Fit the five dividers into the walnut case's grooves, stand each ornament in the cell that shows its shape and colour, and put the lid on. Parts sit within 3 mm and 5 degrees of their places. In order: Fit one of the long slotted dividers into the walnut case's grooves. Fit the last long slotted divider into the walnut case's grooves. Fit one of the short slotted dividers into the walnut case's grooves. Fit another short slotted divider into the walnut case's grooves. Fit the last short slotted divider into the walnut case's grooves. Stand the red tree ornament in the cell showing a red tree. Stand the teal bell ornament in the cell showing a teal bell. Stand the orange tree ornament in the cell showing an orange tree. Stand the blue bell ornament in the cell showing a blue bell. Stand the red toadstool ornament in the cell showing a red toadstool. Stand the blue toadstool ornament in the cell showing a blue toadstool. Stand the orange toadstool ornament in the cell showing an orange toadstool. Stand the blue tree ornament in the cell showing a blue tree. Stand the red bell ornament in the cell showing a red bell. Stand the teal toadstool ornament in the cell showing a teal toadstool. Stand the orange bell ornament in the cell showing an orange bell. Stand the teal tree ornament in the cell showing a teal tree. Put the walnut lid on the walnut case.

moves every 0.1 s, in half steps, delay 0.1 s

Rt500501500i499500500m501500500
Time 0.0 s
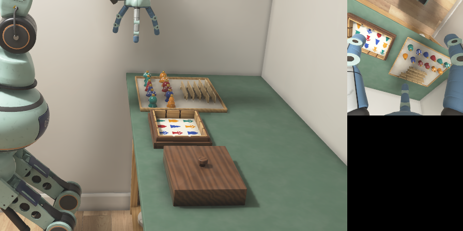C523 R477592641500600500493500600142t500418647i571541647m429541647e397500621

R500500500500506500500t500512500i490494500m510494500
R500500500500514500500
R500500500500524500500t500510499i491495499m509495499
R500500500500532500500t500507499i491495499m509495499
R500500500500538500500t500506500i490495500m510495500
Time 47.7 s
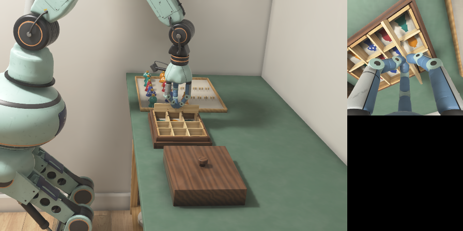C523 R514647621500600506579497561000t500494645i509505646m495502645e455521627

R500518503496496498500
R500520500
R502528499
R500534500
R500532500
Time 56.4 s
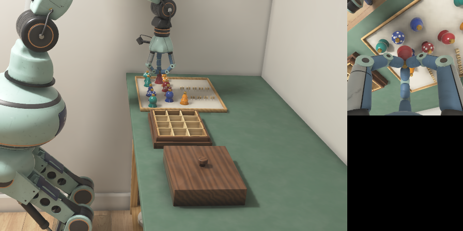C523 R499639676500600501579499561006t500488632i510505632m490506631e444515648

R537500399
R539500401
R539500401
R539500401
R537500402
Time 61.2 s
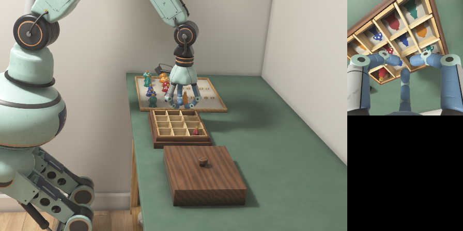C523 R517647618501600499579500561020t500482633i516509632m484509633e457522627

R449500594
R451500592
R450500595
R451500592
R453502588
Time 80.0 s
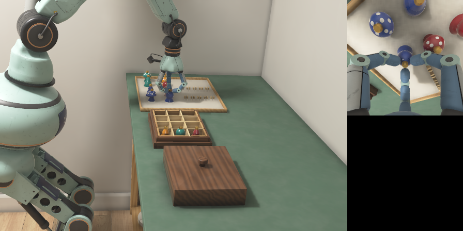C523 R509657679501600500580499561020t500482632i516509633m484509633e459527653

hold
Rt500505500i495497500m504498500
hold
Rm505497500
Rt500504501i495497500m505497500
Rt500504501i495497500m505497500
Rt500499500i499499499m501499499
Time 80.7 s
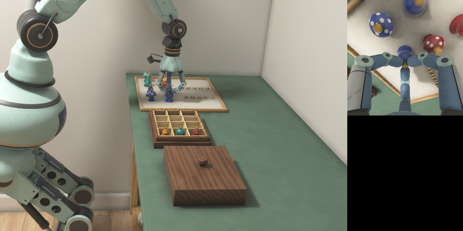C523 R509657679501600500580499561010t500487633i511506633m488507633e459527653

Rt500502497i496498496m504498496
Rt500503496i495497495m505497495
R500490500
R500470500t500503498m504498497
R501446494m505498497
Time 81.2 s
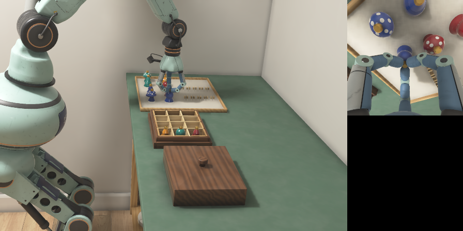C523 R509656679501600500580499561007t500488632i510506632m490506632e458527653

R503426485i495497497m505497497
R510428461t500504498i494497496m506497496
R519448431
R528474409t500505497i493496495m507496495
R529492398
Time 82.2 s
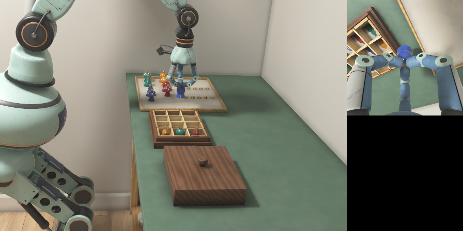C523 R519639642500600501580499561006t500488632i510505632m490505632e453519636

R528502396
R529502398
R529504401
R524510415
R518518435
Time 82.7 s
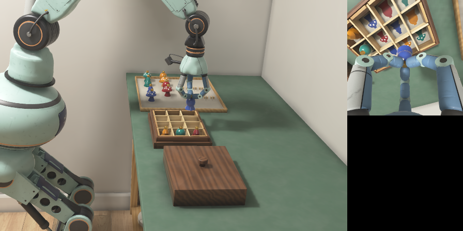C523 R526639617500600501579499561006t500488632i510505632m490505632e459523625

R510516461
R503508485
hold
hold
hold
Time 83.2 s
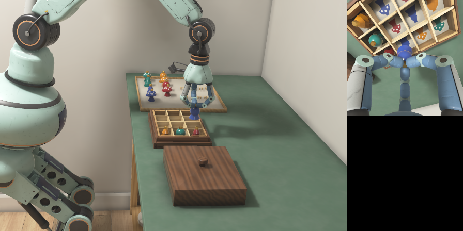C523 R529642605500600500580499561006t500488632i510505632m490505632e462527621

R501522502t500506496m507496495
R501542502
R501556502
R500554500
R498542501
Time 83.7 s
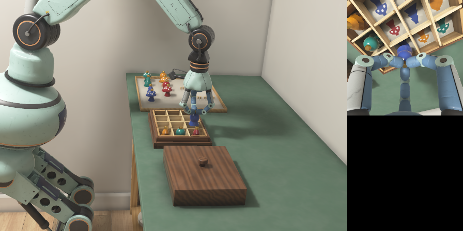C523 R529648605500600500580500561006t500488632i510505632m490505632e465530620

R500528500
R500514500
hold
hold
R500502500t500503498i496498498m504498498
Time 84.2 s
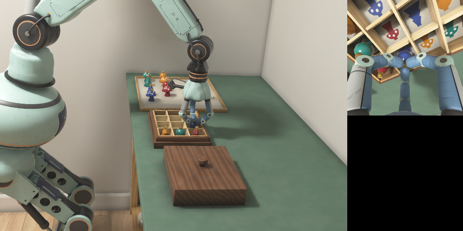C523 R529656605501600500580499561007t500488632i510505632m490505632e468534620

Rt500500501i499500500m501500500
Rt500498500i502501500m498501500
Rt500496500i504502500m496502500
Rt500494500i505503500m495503500
Ri505503500
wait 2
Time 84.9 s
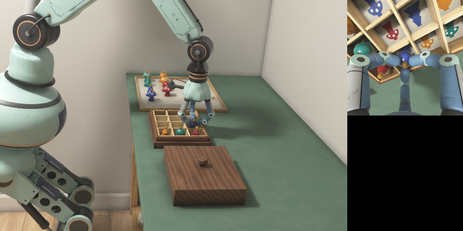C523 R529656605501600500580500561019t500482632i515508632m485509632e468534620

R500488500
R500468500
R497458512
R492462535
R484474561
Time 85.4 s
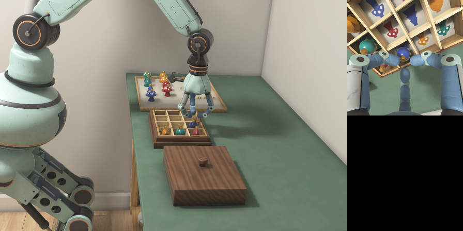C523 R529650607501600500579499561021t500481632i516509632m484509632e465531621

R477486584
R474494597
R474498602
R474500602
R474500602
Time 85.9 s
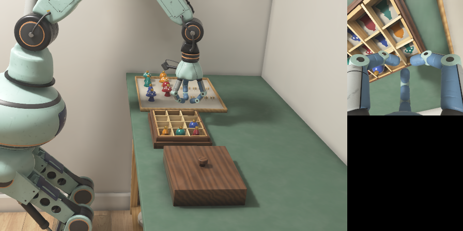C523 R523647628501600500579500561021t500481632i516509632m484509632e460525631

R474500602
R474500602
R475500604
R475500604
R474500602
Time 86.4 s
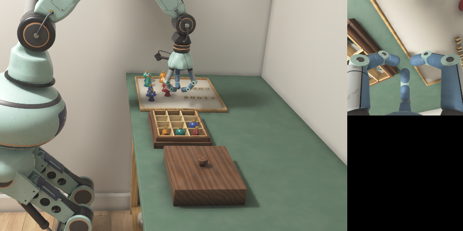C523 R516647659501600500580500561021t500481632i516509632m484509632e456523642

R474500602
R474502602
R474504599
R479506586
R484512564
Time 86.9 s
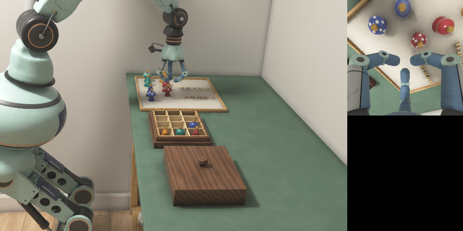C523 R509648686501600500580500561021t500481632i516509632m484509632e455524654

R491512537
R495508517
hold
hold
hold
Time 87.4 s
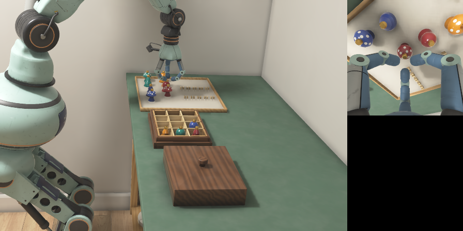C523 R507650693501600500580499561021t500481632i516509632m484509632e455526658

R502518499
R502534499
R500534500
R500524500
R499514498
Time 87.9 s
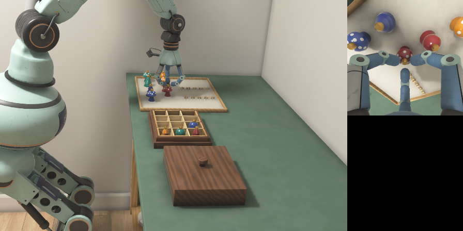C523 R507655693500600500580500561021t500481632i516509632m484509632e457529660

hold
R500500500
hold
Rt500505500i496498500m504498500
hold
Rt500505500m504498500
Rt500504500i496498500m504498500
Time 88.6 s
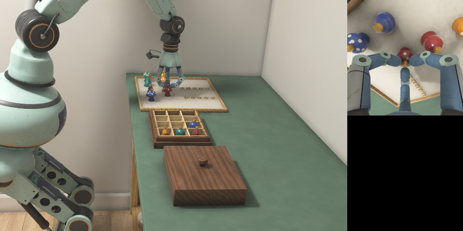C523 R507657693501600500580499561015t500485632i514508632m487508632e458530660

Rt500504500i496498500m504498500
Rt500504500m504498500
Rt500500499i499499499m502499499
Rt500502497i496498496m505497496
Rt500505496i492496494m508495494
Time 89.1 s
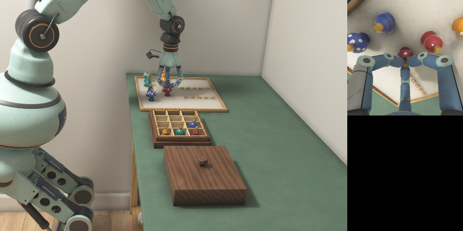C523 R507656693501600500580499561008t500489633i511506633m490506633e458530660

Rt500506496i492496494m508495494
R500496500
R500478500
R499458498
R501436489
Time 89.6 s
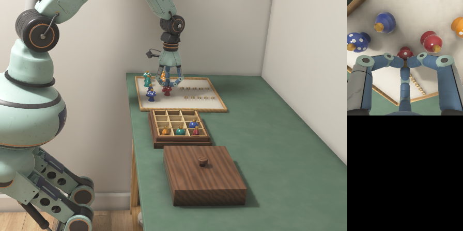C523 R507655693501600500580499561006t500489631i510506631m491505632e457529660

R503424472
R507438441
R509466411
R512486396
R511496392498498501500
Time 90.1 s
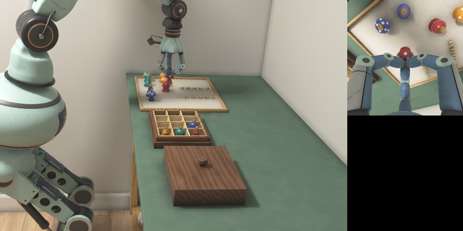C523 R508639681501600501580499561006t500489631i510506631m491505632e450519650

R511498392
R511500392
R511500392
R511500392
R513500390
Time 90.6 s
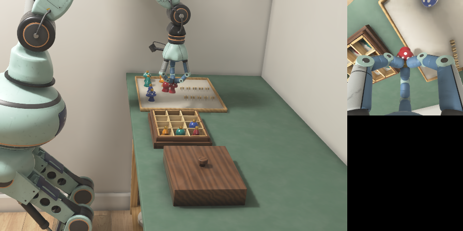C523 R511639655500600501579499561006t500489631i510506631m491505632e449516639

R513500390
R512500389
R511502392
R511504394
R510504400
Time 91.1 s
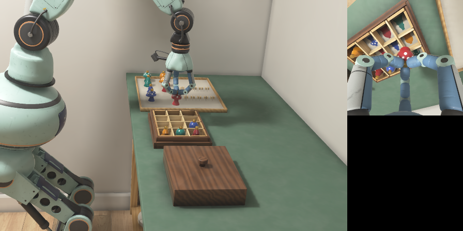C523 R515639622500600501579500561006t500489631i510506631m491505632e451517628

R506512421
R505518445
R505514473
hold
hold
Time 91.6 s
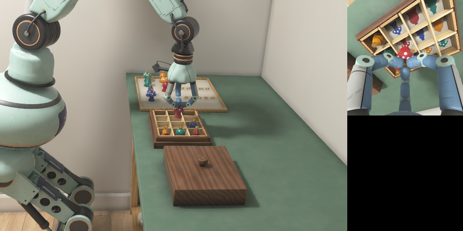C523 R516642603500600500579500561006t500489631i510506631m491505632e455521621

Ri493495495
R500504500
R500520500498500497500
R500540503496502495500
R500552503
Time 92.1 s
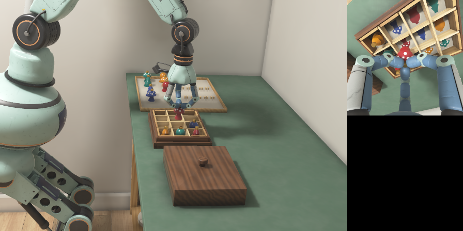C523 R517644603501600499579500561006t500489631i510505631m491505632e455521621

R500554500499500498500
R500542500
R500528500
R500514500
hold
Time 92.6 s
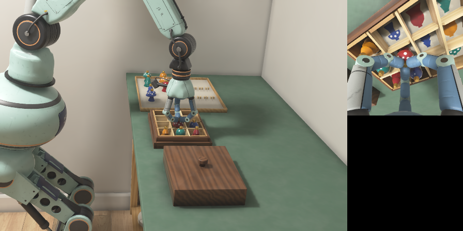C523 R517656603502600498579499561006t500489631i510505631m491505632e461526620

hold
Rt500504498i495497496m505497496
Rt500501500i498499499m502499499
Rt500499500i501500500m499500500
Rt500497500i503502500m497501500
Rt500495500i504502500m496502500
Rt500494500i505503500m494504500
Ri503502501
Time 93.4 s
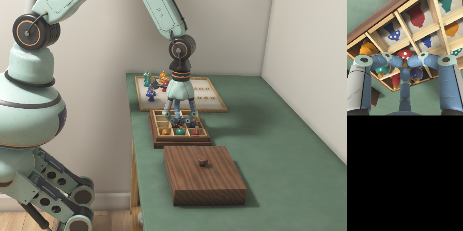C523 R517656603503600498579499561012t500486632i513507632m488506632e461527620

Rt500498501m498502501
R500498500
R500480500
R498460504
R493458521
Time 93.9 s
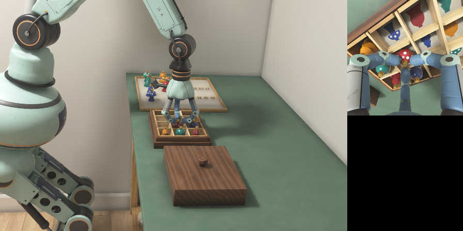C523 R517654603503600498579499561021t500481633i516509632m484510633e460526620

R485470542
R476482567
R470490588
R467496597501500502500
R467500600
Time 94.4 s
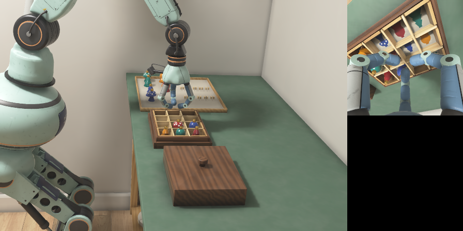C523 R512647617503600498579499561020t500481633i516509632m484509633e453519627

R466500599
R466500599502500503500
R467500597
R467502597
R467500597
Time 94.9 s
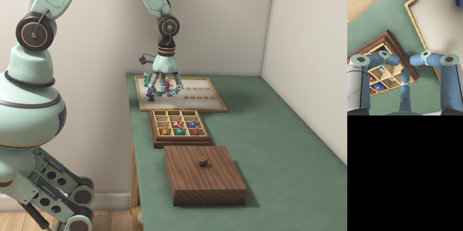C523 R503647644501600498579500561020t500481633i516509632m484509633e449516637

R469500596504500502500
R468502594
R468504589
R475510571
R484514548
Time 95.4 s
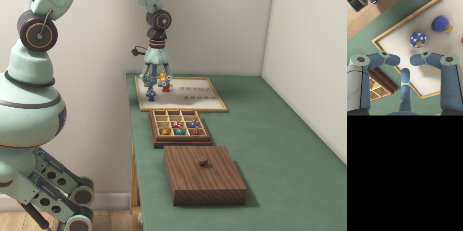C523 R495647668501600499579500561020t500481633i516509632m484509633e446516647

R491510525
hold
R500500500
hold
R500504500
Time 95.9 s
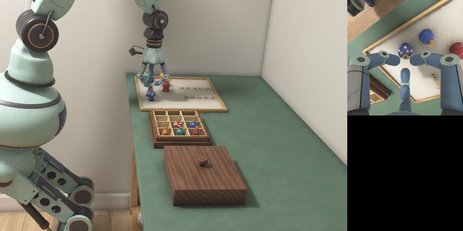C523 R491649677501600500579500561020t500481633i516509632m484509633e447517650

R500518500
R500532500
R503532500
R500524500
R500514500
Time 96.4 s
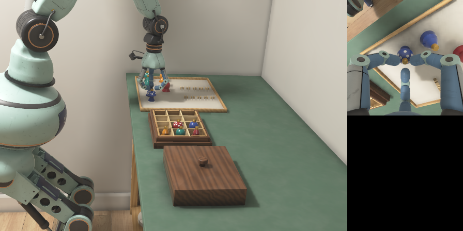C523 R492655677500600500579500561020t500481633i516509632m484509633e450520652

hold
hold
hold
Rt500506500i496498500m505497500
hold
Rt500505500i495498500
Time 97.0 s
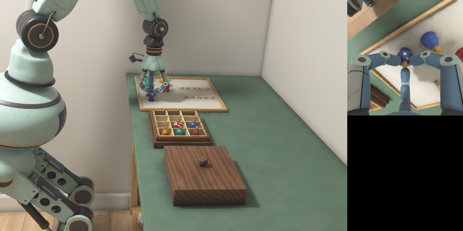C523 R492657677500600500579500561016t500484633i514508633m486508633e451521652

Rt500505500i495498500m505497500
Ri496498500m505497500
Rt500499500i499500500m503498500
Rt500502498i496498497m504497497
Rt500505496i493496494m507496494
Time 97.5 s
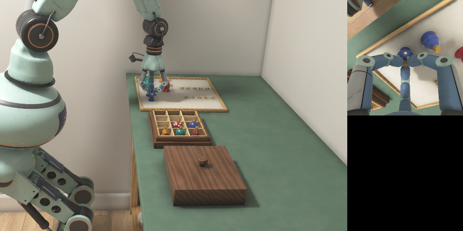C523 R492656677501600500579500561008t500487634i511506634m490506634e451520652

Rt500508494i491495492m509495492
Rt500507495i491495493m508495493
R500490500t500506496i492495494
R500470500
R501446494
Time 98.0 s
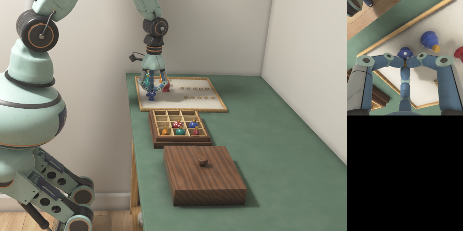C523 R492655677500600500579500561006t500489632i510506632m491506632e451520652

R502426486
R506430462
R513452429
R518476407
R519490398
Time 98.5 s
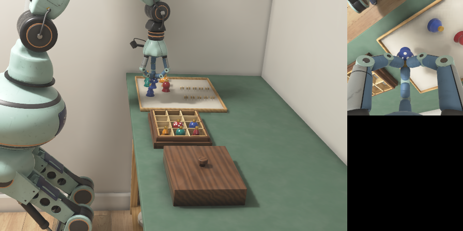C523 R494639666501600500579499561006t500489632i510506632m491505632e441512644

R518498394
R518500394
R518502394
R520502393
R520500393
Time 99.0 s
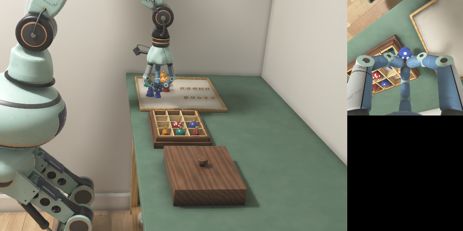C523 R498639637500600501579499561006t500489632i510506632m491505632e440511634

R521500394
R518502397
R518506397
R516510411
R512518434
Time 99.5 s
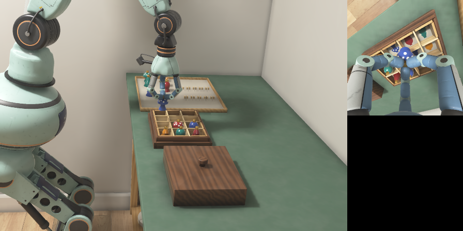C523 R503639609500600501579499561006t500489632i510506632m491505632e445513625

R507516461
hold
R500502497
hold
hold
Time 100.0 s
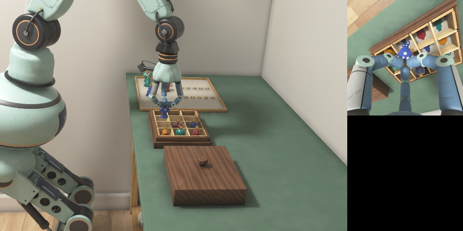C523 R504642602500600500579500561006t500489632i510506632m491506632e448516621

R500520500
R500540500
R500552500
R500552500
R498542501
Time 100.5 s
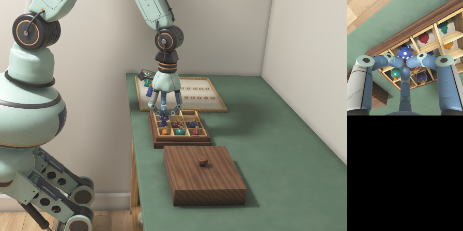C523 R505649602500600500579500561006t500489632i510506632m491505632e452519620

R498528501
R500514500
hold
hold
hold
Rt500503498i496497497m504498497
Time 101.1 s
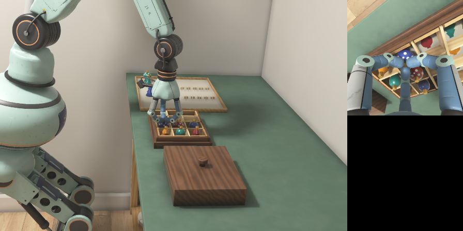C523 R504656602500600500579500561006t500489632i510506632m491505632e457522619

Rt500500501i499500500m501500500
Rt500498500i502501500m498501500
Rt500496500i504502500m496502500
Rt500494499i505503499m494503499
Ri504503500
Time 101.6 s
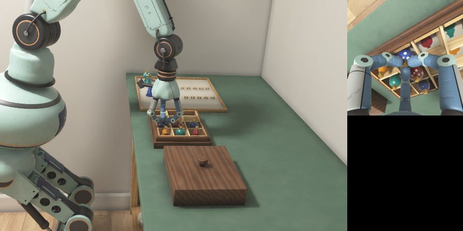C523 R504656602500600500579500561012t500486632i513507632m488507632e456522619

Rt500497500m497502500
Ri501501501
R500488500m499500501
R500466500
R500458516
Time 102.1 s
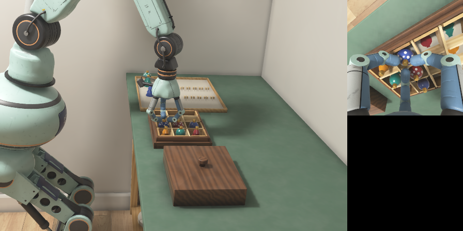C523 R505654602501600500579500561021t500482632i516510633m484509632e456522619

R498466540
R499480570
R499490592
R498496606
R500498610
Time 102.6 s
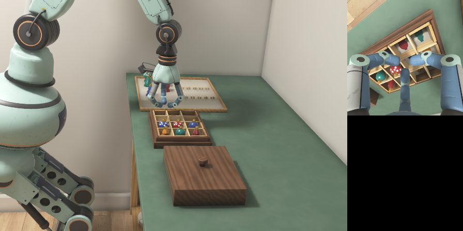C523 R504647616501600499579500561021t500481632i516510633m484509633e450517626

R500500610
R498502611
R498502611
R499500608
R499500608
